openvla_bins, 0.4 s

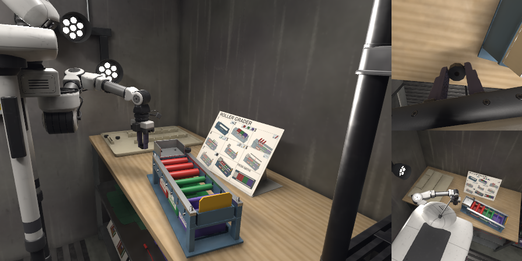R -246 70 1166, -2 96 28, 78 19 -60, 29. Base. Camera 516, 4 -96 -27

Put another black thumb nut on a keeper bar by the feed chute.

145 100 63 127 142 132 1 128 128 128
